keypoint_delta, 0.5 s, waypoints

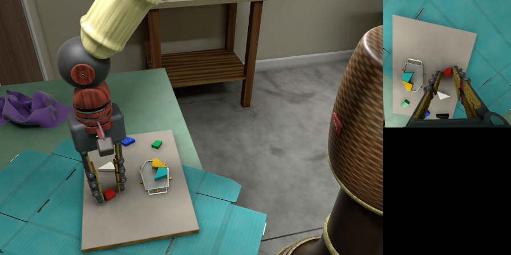R -168 539 506, 0 100 -1, -90 0 -44, 34. Camera 584, 0 61 79, 100 0 0

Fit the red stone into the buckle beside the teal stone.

R500503500484501493513500507
